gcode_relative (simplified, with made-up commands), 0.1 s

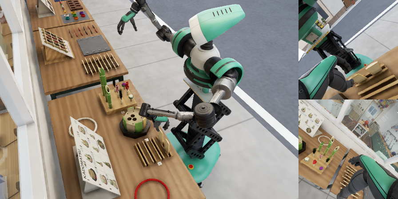R 323 -501 468, 0 0 -100, 100 0 0, 96, tips 15 -12 123, 21 106 124, 4 106 125, -13 107 122, -28 104 102. L 380 146 138, 0 -2 -100, 100 1 0, 25, tips 15 -27 124, 24 -67 125, 6 -67 126, -10 -40 66, -21 -39 60. Base. Camera 846 971 1241, -31 -67 -67, -91 42 0

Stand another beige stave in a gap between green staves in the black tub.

T2 G91 G1 X0.7 Y-0.4 Z-1.4
